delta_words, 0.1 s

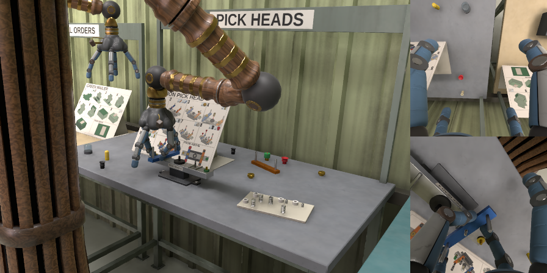R -161 427 1292, 0 100 0, -83 0 56, 18, tips 0 -19 178, 116 0 177, -2 19 178, -117 0 176. L -417 189 1733, 0 100 0, -99 0 -14, 195, tips 0 110 179, 110 0 179, 0 -109 179, -110 0 179. Base. Camera 507, 1 26 96, 100 -3 0

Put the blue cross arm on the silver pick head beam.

R left 1 down 4 tipaway 0 close 15t500514492i500500500m503481490r501500501 L right 0t500500500i500500500m500500500 B500500500
